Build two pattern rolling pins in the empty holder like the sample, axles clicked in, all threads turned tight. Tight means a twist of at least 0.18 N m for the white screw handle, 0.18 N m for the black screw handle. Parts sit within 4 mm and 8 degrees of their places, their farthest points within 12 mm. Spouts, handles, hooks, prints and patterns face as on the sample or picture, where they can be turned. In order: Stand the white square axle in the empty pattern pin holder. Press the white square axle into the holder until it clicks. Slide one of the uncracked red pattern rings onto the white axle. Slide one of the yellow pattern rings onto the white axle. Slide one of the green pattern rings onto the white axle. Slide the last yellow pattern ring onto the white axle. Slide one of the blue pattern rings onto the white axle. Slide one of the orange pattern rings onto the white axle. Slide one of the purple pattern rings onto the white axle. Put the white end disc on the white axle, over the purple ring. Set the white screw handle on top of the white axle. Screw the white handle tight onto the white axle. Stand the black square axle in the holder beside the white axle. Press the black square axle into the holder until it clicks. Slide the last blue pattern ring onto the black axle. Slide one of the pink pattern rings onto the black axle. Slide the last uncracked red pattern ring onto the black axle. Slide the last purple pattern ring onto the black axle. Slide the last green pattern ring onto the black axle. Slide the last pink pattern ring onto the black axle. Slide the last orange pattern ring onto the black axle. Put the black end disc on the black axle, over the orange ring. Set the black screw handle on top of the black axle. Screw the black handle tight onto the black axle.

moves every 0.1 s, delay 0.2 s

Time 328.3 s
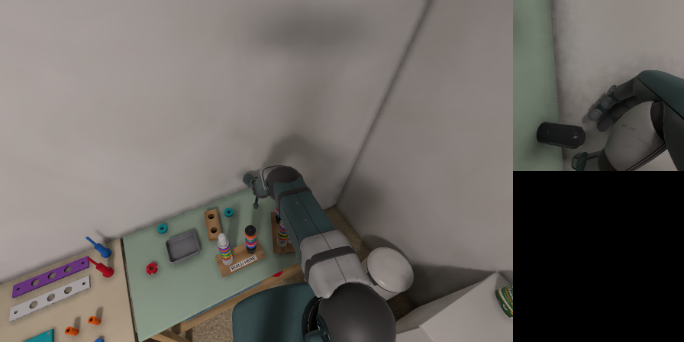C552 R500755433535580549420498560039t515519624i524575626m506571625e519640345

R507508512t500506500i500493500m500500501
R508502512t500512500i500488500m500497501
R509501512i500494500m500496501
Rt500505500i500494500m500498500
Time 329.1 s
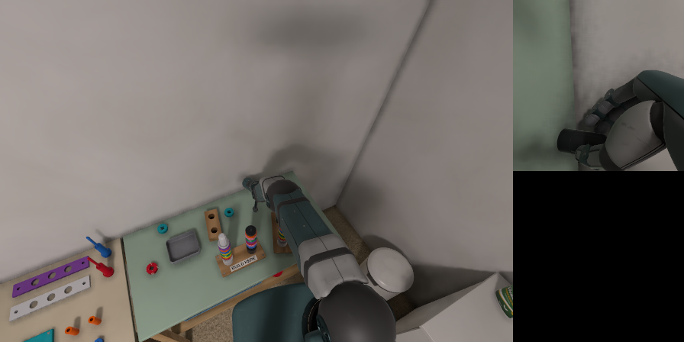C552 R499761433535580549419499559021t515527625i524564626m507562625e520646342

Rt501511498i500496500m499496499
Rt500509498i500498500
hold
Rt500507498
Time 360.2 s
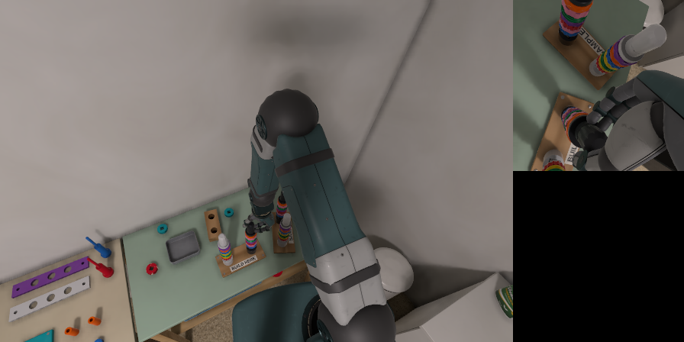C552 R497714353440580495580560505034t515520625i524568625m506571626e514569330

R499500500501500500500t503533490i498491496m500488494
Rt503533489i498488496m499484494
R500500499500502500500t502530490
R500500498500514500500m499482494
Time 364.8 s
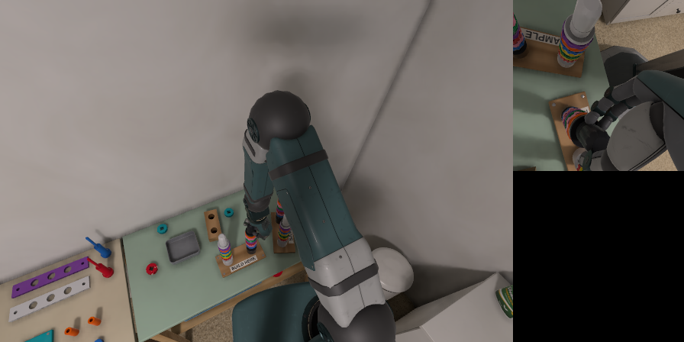C552 R497714353452581535564559451030t508524623i525566625m507573625e510568327

R500501499502512501500
Rt516528491i496488496m499483494
R501500500502502501500
hold
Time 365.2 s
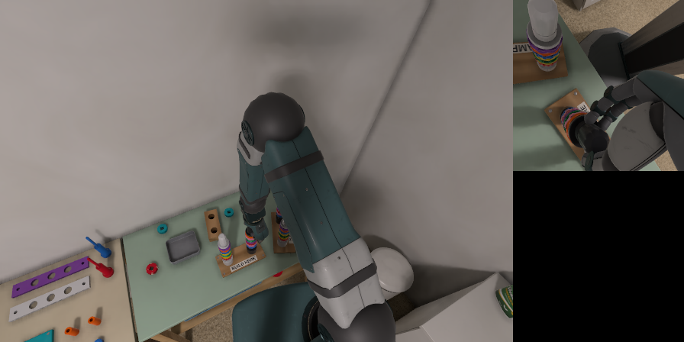C552 R497714353463581545551559437029t507525623i526566624m507572625e508568327

Rt518528491i495487496
hold
Rt519528490
hold
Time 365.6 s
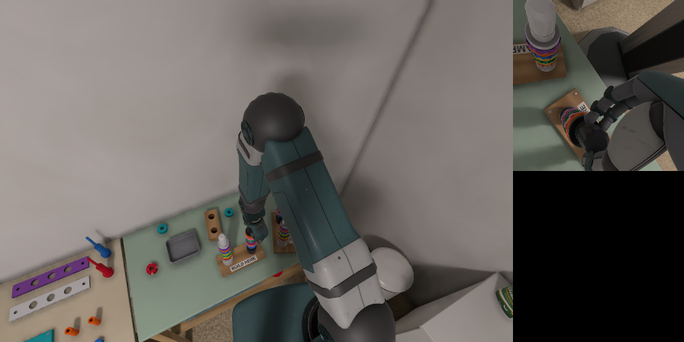C552 R497714353463581545551559437029t507525623i526566625m506571625e508568326

Rt515522494i497490497m500488496
R501501500t505507499i498496499m500496499
R501501500502501501500t500499500i500501500m500501500
R501501500502497501500t500497500i500504500m500504500
R502500501502491501500t501496500i500506500m500506500
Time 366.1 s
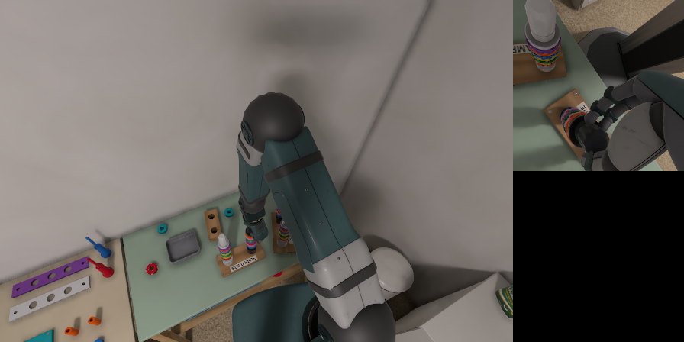C552 R497714353463581545551559437030t507524623i526566624m506571625e508568327

R502500501501484501500t505489501i500515501m500510501
R502500501500481500500t508488501i499512501m500507501
R501500501500487500500t507491501i498507500
R500500501501494500500t504498501
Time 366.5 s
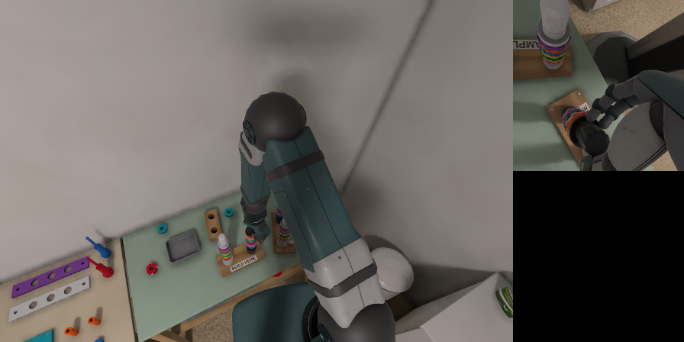C552 R497714353454580539561560448047t509516624i526577625m506579625e510568327

Rt501501500i499500500
hold
R501499500500500500500
hold
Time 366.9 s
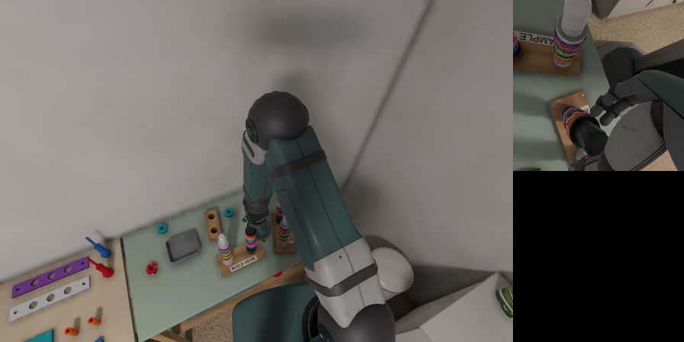C552 R497714353451580535565560454054t515512624i524581625m506581626e510568328

R500500500
hold
R500499500
R500494500
R500486500
R499475497
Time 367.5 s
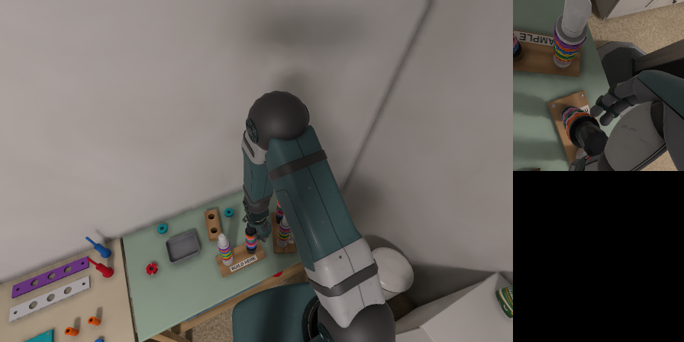C552 R497713353451580535565560454054t515512624i524581625m506581626e510567327

R497467493500499500500
R492472480500498500500
R487483467500497500500
R483492457500496500500
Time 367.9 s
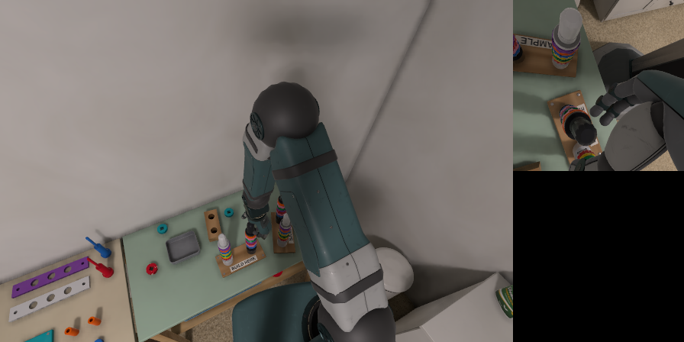C552 R496702350450580535566560455054t515512624i524581625m506581626e512557318

R481498453500495500500
R482500454500494500500
R484500459500493500500
R489500470499495500500
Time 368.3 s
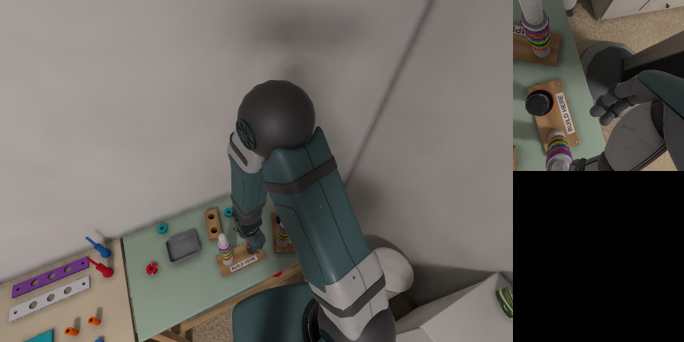C552 R488699331448580531568560459054t515512624i524581625m506581626e504553308

R493500482499497499500
R497500492500498500500
hold
hold
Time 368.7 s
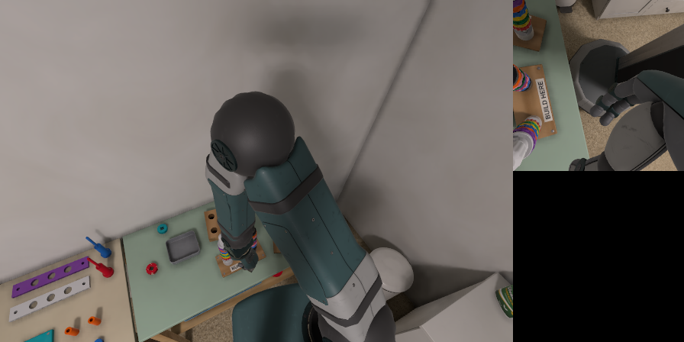C552 R484699319447580528571560463054t515512624i524581625m506581626e500552302

hold
hold
hold
hold
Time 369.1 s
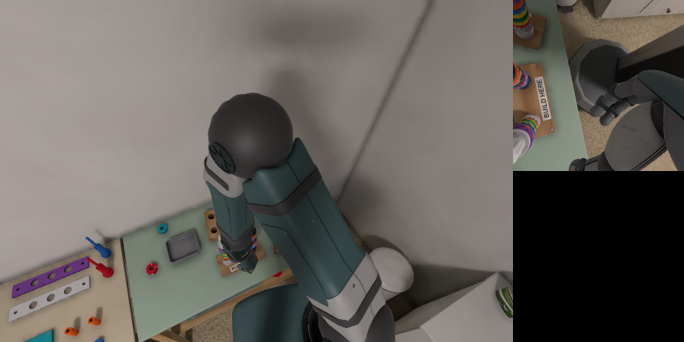C552 R484699319446580528571560464054t515512624i524581625m506581626e500552302

hold
hold
hold
hold
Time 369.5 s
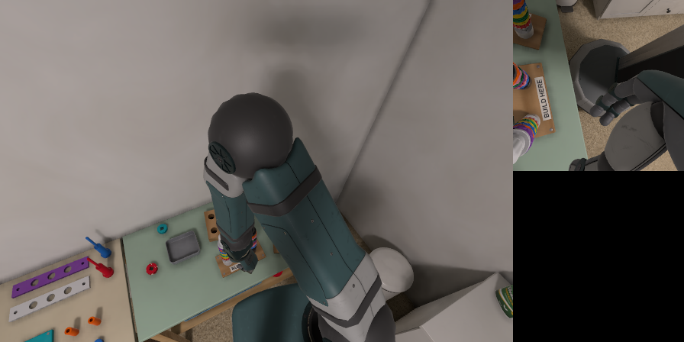C552 R484699319446580528571560464054t515512624i524581625m506581626e500552302

hold
hold
hold
hold
